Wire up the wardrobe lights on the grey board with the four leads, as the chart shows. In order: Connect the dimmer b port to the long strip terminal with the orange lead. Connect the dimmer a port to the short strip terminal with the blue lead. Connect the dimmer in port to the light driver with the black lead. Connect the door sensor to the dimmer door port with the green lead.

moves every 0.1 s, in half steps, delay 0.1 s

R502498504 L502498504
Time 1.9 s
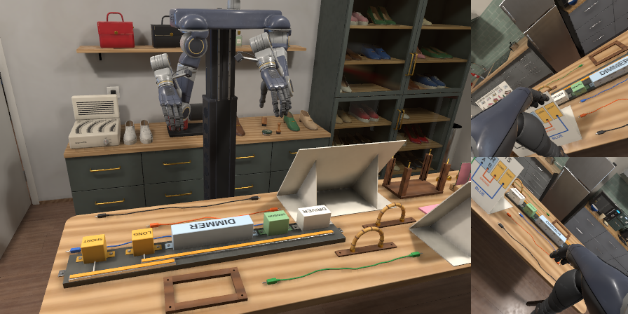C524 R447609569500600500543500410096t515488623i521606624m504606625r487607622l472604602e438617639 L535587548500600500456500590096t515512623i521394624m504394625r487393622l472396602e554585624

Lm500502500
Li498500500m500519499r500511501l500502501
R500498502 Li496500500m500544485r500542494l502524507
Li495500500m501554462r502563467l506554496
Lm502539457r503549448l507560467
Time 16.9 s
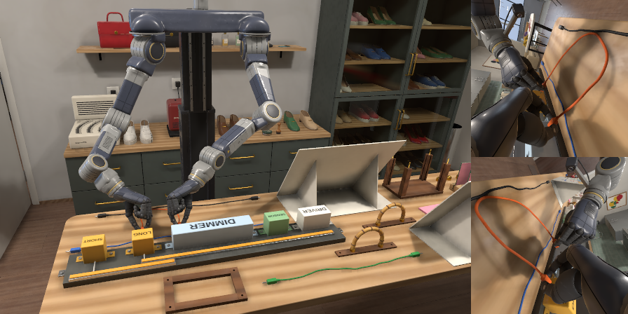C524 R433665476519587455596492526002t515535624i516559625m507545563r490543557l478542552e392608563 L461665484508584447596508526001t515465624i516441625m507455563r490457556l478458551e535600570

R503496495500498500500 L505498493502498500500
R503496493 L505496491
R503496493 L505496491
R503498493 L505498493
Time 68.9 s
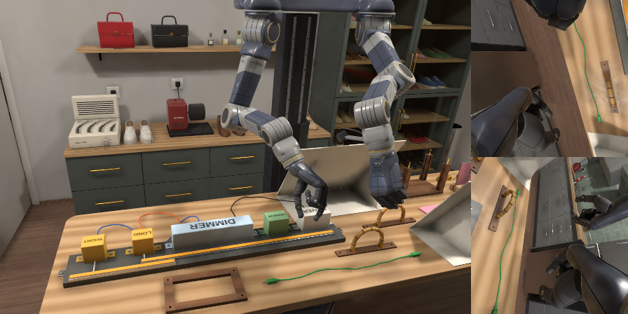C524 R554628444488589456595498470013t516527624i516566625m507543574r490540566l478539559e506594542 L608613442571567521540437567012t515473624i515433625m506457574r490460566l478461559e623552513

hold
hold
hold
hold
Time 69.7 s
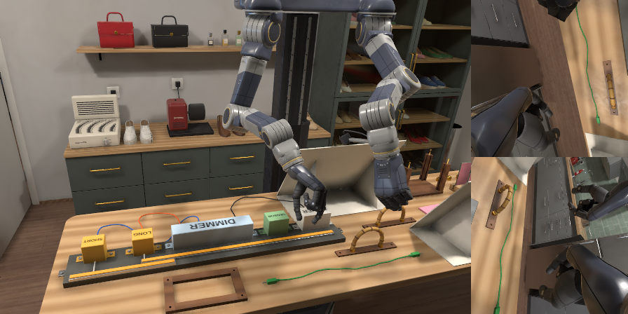C524 R553630443485589457593498463013t516527624i516566625m507543574r490540566l478539559e507594542 L612616443568570523537441572012t515473624i515433625m506457574r490460566l478461559e628556514

R478528492500530502500 L545540527483470509500
R478528492498530500500 L543542527481472507500
R478530492498530500500 L541544527481472505500
R478532490500530500500 L539546526481472505500
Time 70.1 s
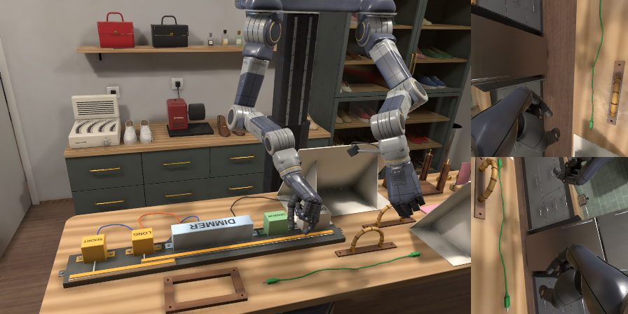C524 R547637440475589462582499443013t516527624i516566625m507543574r490540566l478539559e510595545 L621625449557577527522454586012t515473624i515433625m506457574r490460566l478461559e639566521

R480532489500530500500 L539548526481472505500
R480534491500530502500 L541550525480470503500
R480534491500530502500 L541550525480470503500
R478534490500530500500 L539550526480472501500
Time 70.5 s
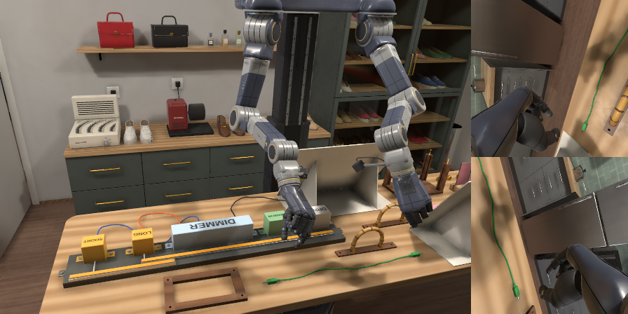C524 R542645438466589470567500426013t516527624i516566625m507543574r490540566l478539559e512596544 L630637454548583527503468595012t515473624i515433625m506457574r490460566l478461559e645575531

R478536490500530500500 L537552526482472499500e510524535
R478536492498530500500 L537554524482472499500
R480536491498532500500 L537554524480472499500
R482538491500530500500 L535556525479472497500
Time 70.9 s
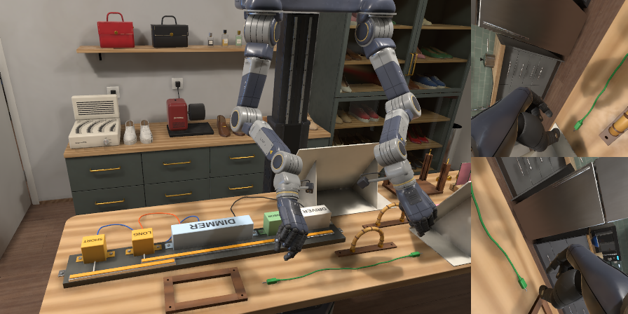C524 R537653436460589478548500412013t516527624i516566625m507543574r490540566l478539559e514595541 L638649459543587524482482597012t515473624i515433625m506457574r490460566l478461559e647581540

R484536491500526500500 L530554521483476497500
R487532494500522500500 L523550518487480496500
R489524498500516500500 L516538513489484496500
R492518499500512500500 L510526509491490497500
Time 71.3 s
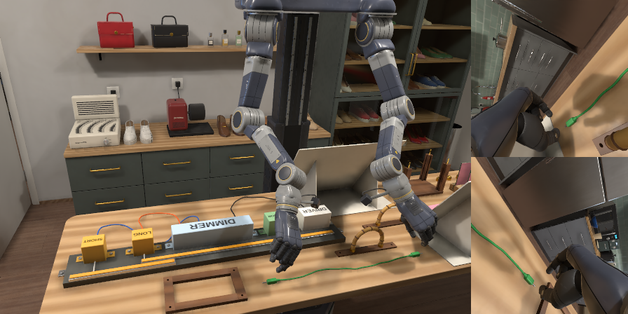C524 R534661434457589487530500405013t516527624i516566625m507543574r490540566l478539559e515594535 L644661463541589521465494593012t515473624i515433625m506457574r490460566l478461559e646585545

L505512505
R500500502
hold
hold
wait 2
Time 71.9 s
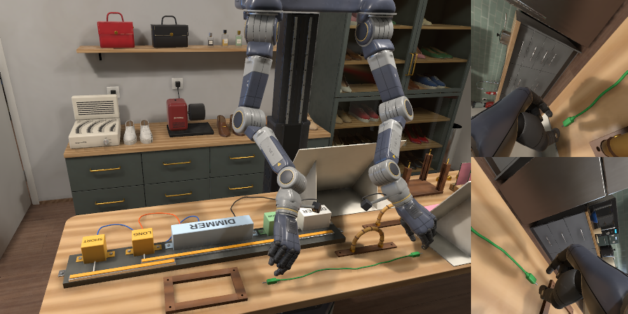C524 R533663434456589488527500404013t516527624i516566625m507543574r490540566l478539559e516594533 L645663464541589520462497592012t515473624i515433625m506457574r490460566l478461559e644586545

R498500502
L498500500
hold
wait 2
R502516502498502500500t500501500i500499500 L498514502500496500500t500499500i501503500
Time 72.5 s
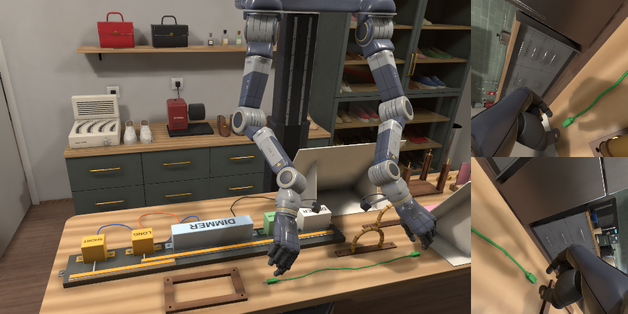C524 R533663434456589488527500404013t516527624i516566625m507543574r490540566l478539559e516594533 L644663463541589520462497592012t515473624i515433625m506457574r490460566l478461559e644585544

R504534501t500506499i500494499m500500499r500500499l501500499 L494532501500494500500t500494499i501507499m500500498r500500499l500500499
R504538501500502500500t499500500i500499500m499500500r500501500l501500500 L494538499t500499500i500501500m499500500r500500501l501500500
R502532500t500505499i501494499m500500499r500500499l500500499 L496532499498496500500t500494499i500506499m500500499r500500499l501500499
R502524502t500500501i500500501m500500501r500500501l500500501 L496524501t500500501i500499501m500500501r500500501l500500501
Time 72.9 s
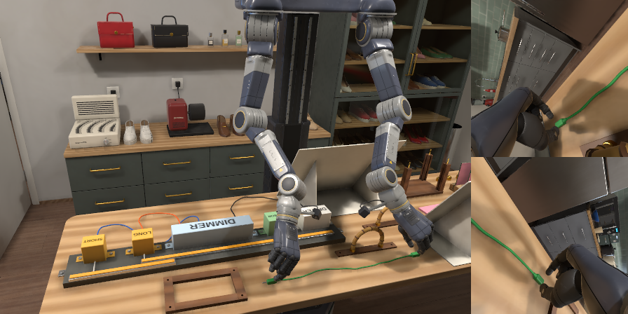C524 R534669434456589488525500403008t515530624i516563625m506543573r490540565l479539559e517593530 L643669463540589521459497591007t515469624i516438625m506457573r490460565l479461559e640584541

R500516502t500502500i500497500m500501500r500500501l500499500 L498516502t500498500i500503499r499500500l500500501
R500508502t499500501i499500501m500500501l500500501 L501510504t500493498i501508497m500500498r500500498l500500498
R501504504t500503499i500496499 L500506502t501486496i502514495m500500497r500500497
R499504504t501509498i502490497m500500498r500500497l500501498 Lt501486496i502514496m500500497r500500497
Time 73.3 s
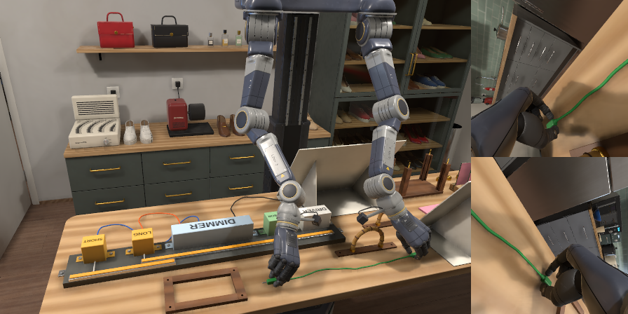C524 R534673433456589488525500403006t515531624i516561625m506544574r490540566l479539559e518592527 L643674463540589521458497591002t515467623i516441624m506457573r490460565l479461559e636583538

Rt500500501i500501500m499500500r500500499l501500500 Lm500500497r500500497l501499497
Rt500498501m500500501r500500501 Li502512496m500500497r500500497
Rt500499500i500501500 Lt502488496m500500497r500500497l501499498
Rt501507498i501493498m500500499r500500499l500500499 Lt502487495i502512495m500500497r500499497l500500498
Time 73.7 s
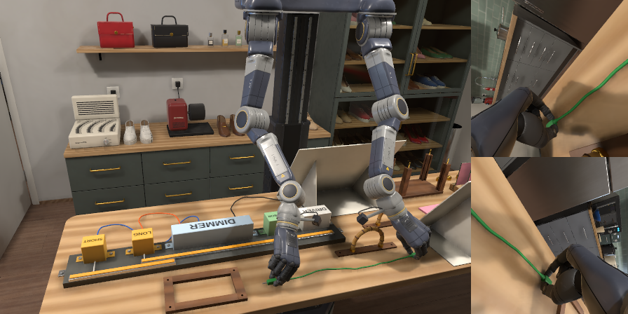C524 R534673433456589488525500403003t515534624i516560625m506543574r490540565l479539559e518592527 L643674463540589521458498591001t515465624i516443624m506456569r490460561l479460555e636583537

Rt502513496i502487496m500500497r500500497l500500497 Lm500500497l500500498
Rt502515495i503485495 Lm500500497r500499498l500500498
Ri503485494m500500497r500500497l501500497
Rm500500497r500500497 Lt502486496m500499498r500499498l500499499
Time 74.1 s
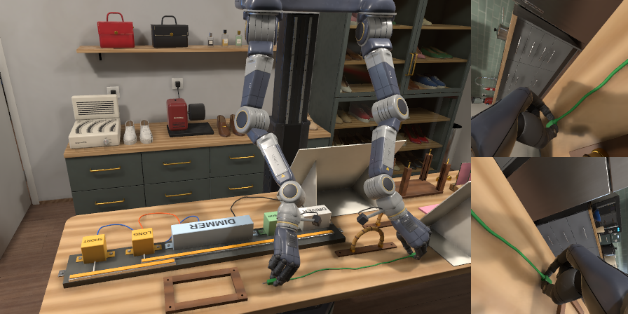C524 R534673433456589488525500403000t515536623i516558625m506543572r490540563l479539557e518592527 L643674463540589521458498591001t515466623i516443624m507456565r490459558l479460553e636583537

Rm500500497r500500497l501501498
Ri502485495m500500497r500500497l500500498
Lr499499499l500499499
Rm500500497r500501497l500500498 L501500504
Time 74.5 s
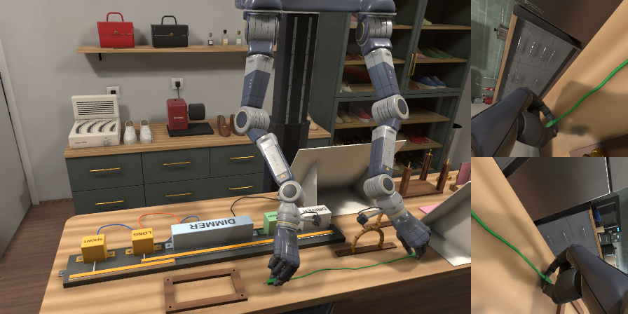C524 R534673433456589488525499403000t515536623i517558625m506544568r490540560l479540554e518592527 L643674463540589521458498591001t515465624i516443624m507455563r490458556l478459552e636583537

R499494504500498500500 L501486504500502500500
R498482502500496500500m500500497l500501498 L498468502
R498466502500494500500t501511496i501488495r499501499 L496448503500506500500t502489496i502510496r500499500
R499458506500490500500t501506498i500493497m500501498l500501499 L495430505502510500500t501495498i501505498e544506529
